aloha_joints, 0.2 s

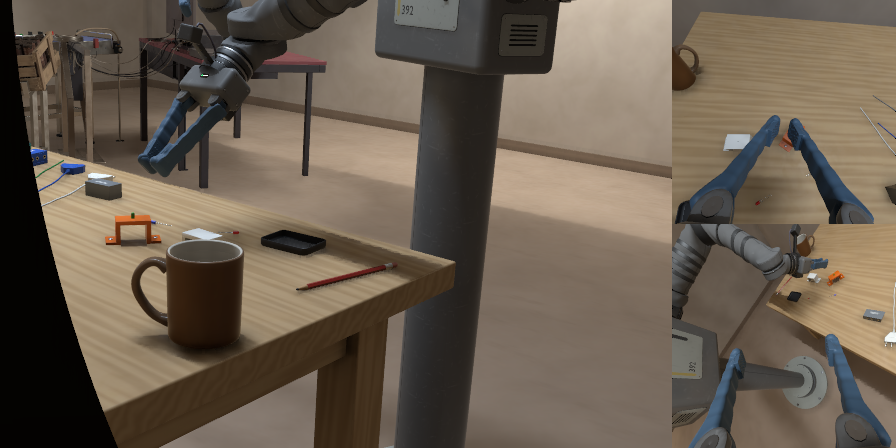R joints 35 51 1 120 -106 123 -42, 398 -223 1139, 1 80 -61, 84 -33 -43, 124. L joints 97 25 -119 102 -164 85 82, 660 134 917, 70 18 -69, 20 -98 -5, 14. Camera 1085 1229 1169, -53 -80 -27, -84 54 5
[1.686, 0.434, -2.076, 1.787, -2.854, 1.488, 1.424, 0.11, 0.604, 0.888, 0.012, 2.090, -1.859, 2.141, -0.742, 1.00]

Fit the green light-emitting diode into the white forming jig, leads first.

[1.629, 0.284, -2.122, 1.602, -2.854, 1.500, 1.589, 0.11, 0.601, 0.886, 0.015, 2.091, -1.858, 2.139, -0.740, 1.00]
